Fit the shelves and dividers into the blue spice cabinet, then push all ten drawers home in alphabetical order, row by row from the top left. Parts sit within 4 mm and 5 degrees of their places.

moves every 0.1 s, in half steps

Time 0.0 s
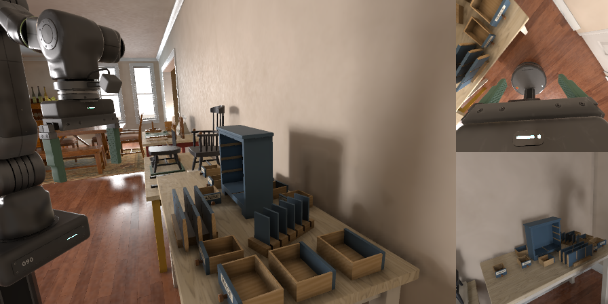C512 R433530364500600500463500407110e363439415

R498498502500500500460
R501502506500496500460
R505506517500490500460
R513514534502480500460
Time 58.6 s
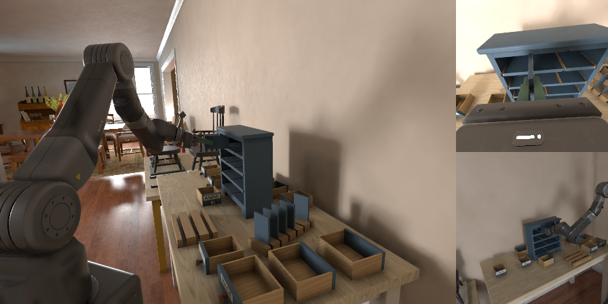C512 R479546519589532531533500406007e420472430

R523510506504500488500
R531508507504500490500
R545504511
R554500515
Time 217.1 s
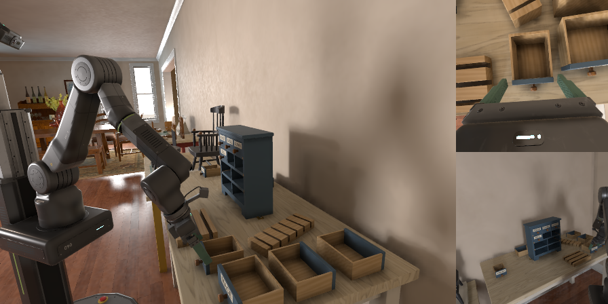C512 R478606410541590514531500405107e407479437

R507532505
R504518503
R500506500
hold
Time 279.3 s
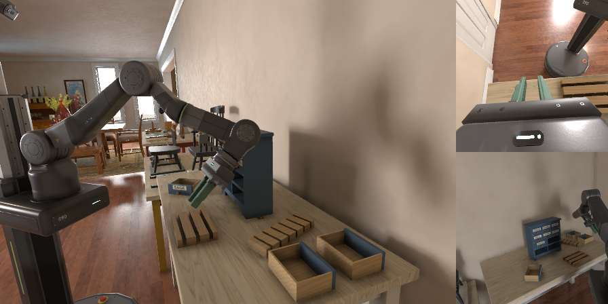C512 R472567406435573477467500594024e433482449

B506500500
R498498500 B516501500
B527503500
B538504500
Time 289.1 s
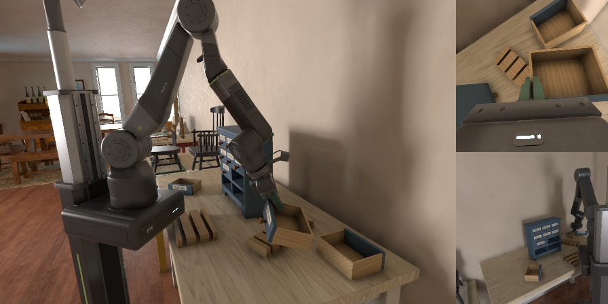C512 R536584432547587511499514401005e481444437

R469490542498470486500
R465488543499472484500
R465486545499472482500
R458488548497478483500
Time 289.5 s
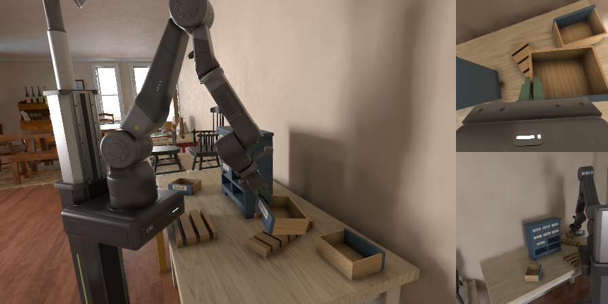C512 R530582441554582520520511403005e478442432

R447488553494486485500
R439488555494492485500
R433490552494502487500
R429494552495512491500
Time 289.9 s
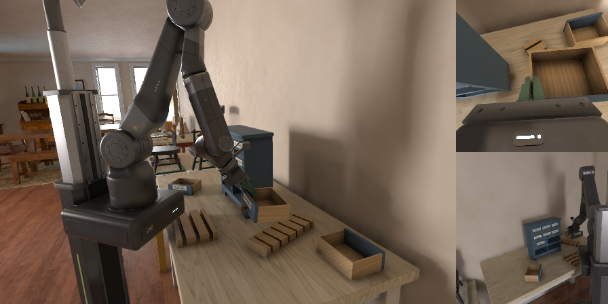C512 R517580453561577517522504403005e477441430

R439494539497512495500
R467496517498506498500
R489498504500502500500
hold
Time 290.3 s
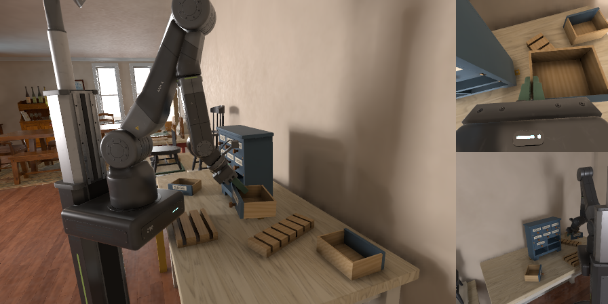C512 R511579457563577514518503402005e479443433

R498498500
hold
hold
R493496509502496502500
R487496518505494505500
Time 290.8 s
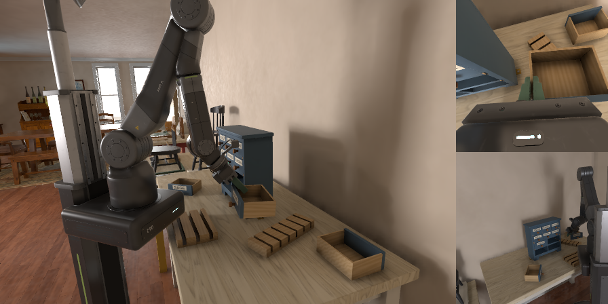C512 R510579458561577516519505402005e478442433

R476492527506490511500
R467492531505490517500
R463492529503496519500
R466494525499504518500
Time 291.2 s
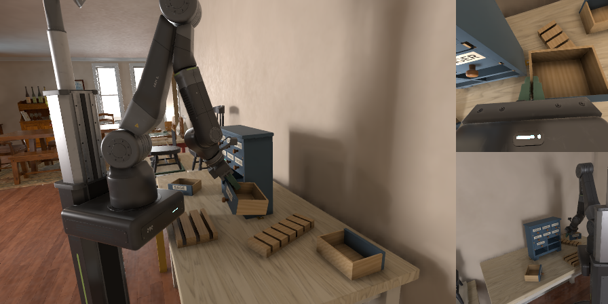C512 R504578464551583521522511403005e470437439

R475494516498510514500
R482494511496510510500
R485496508497510508500
R487498506497510508500
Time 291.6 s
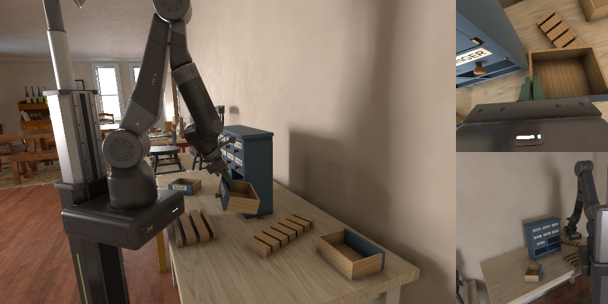C512 R500577466546587515514510401005e463433445

R487498506497510508500
R487498506497512508500
R485498506497512508500e480494523
R487498506495510505500e480494527
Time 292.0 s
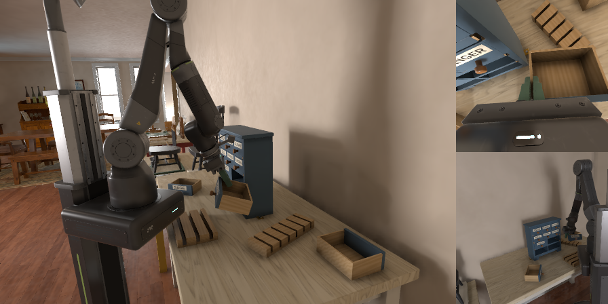C512 R497577468542590510505508400005e460432448

R489496506495510503500e480496523
R487498506495512503500e485498520
R487498506493512503500
R485498508493510503500
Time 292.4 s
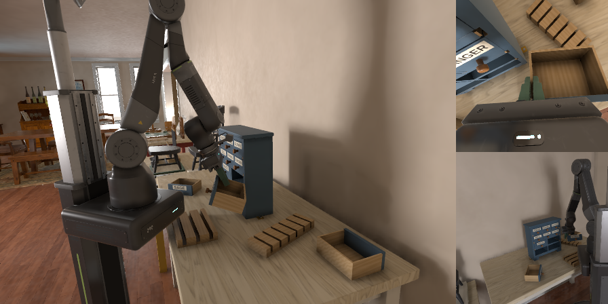C512 R495577469541591502496504400005e456431453

R484498510493510503500
R482498509493510503500
R479498515492512501500
R472498522490512496500
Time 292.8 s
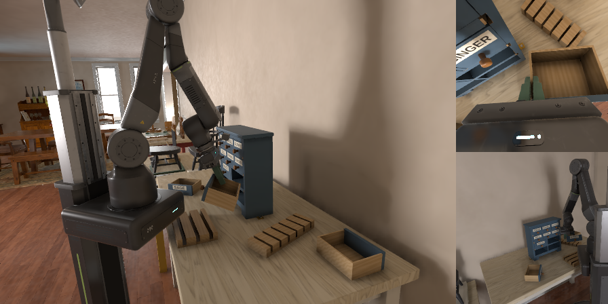C512 R491576472540592494488499401005e454431458

R466498535489508490500
R462498547490502484500
R463500557495492479500
R466504563500482476500
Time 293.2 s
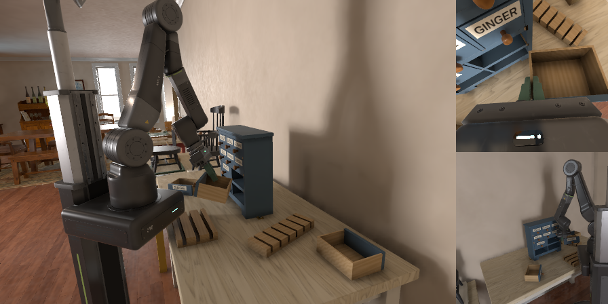C512 R484576481549586489488495401005e448433472

R467506570504472474500
R468508574506464477500
R473508571507460481500
R482508564507462483500
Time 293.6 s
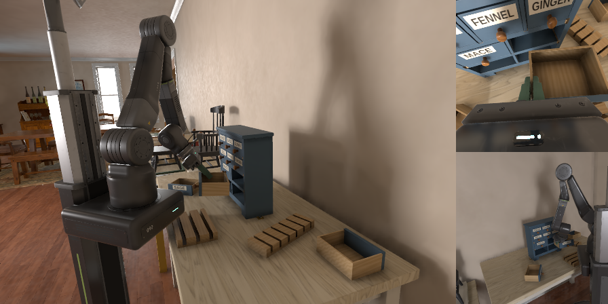C512 R477578499564576510516499401005e439438492

R500506551504472488500
R516504537501482494500
R524500518
R522498503
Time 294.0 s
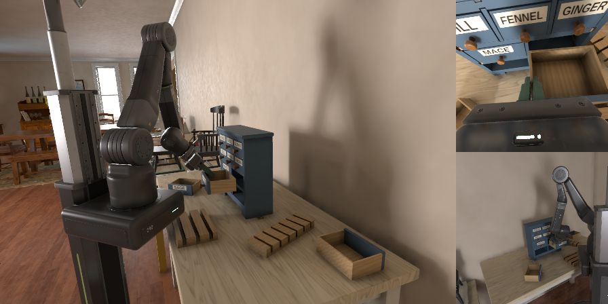C512 R480579506566573518527499404005e438442498

R514498498
R507498497500502498500
R500498498
hold
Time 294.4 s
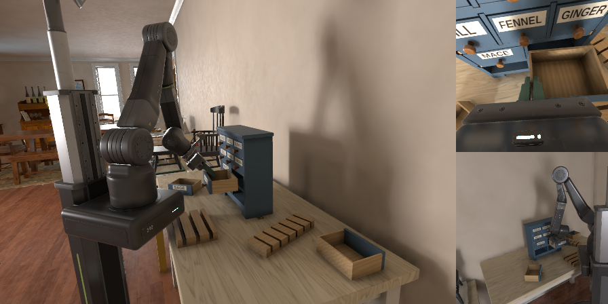C512 R482579506567573518526499403005e439442498

hold
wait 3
R501500494
hold
R501500496
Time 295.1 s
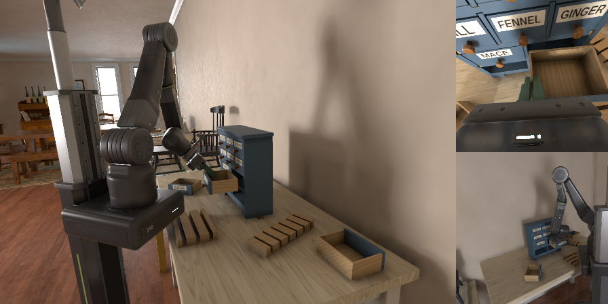C512 R482579506566573518526499403005e439442498

R500500498500500500500
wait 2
R504498499
R508498501
R510498502
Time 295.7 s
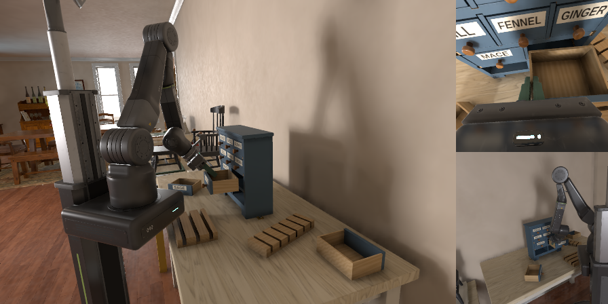C512 R482579506566573518526500404005e440442498

R508498501
R508498501
R508498501
R508498499
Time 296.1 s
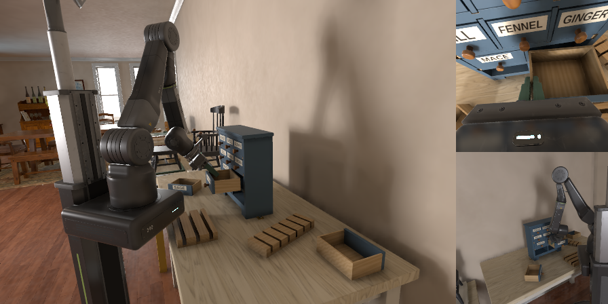C512 R484579507566573518526500403005e441442497

R508498499
R510498504
R509500507
R507500505
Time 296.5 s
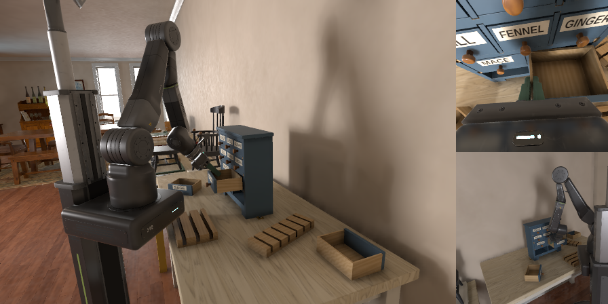C512 R486579508566573518526500403005e442442497

R508498501
R510498502
R510500502
hold
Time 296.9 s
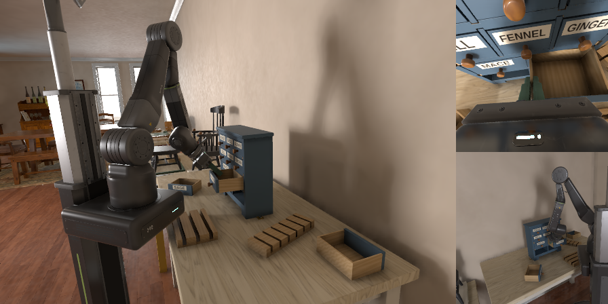C512 R488579509566573517526500403005e443442496

R502498498
hold
hold
R506498499500496500500
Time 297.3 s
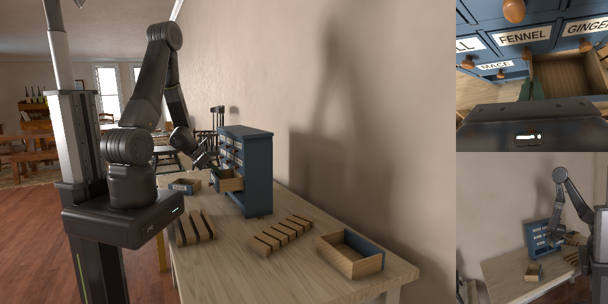C512 R489579509566573518526500403005e444442496

R514500498500492500500
R528500502500490500500
R536500506500492500500
R532500505
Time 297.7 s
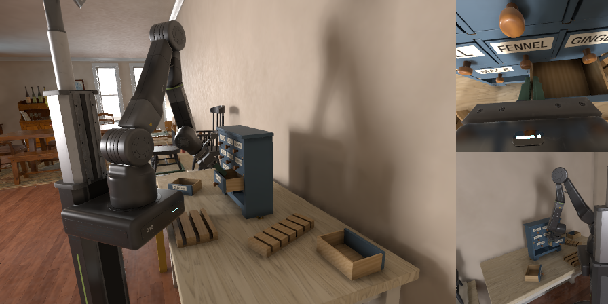C512 R494579510565573522532500405005e447442495

R522500503500498498500
R512498502
hold
hold
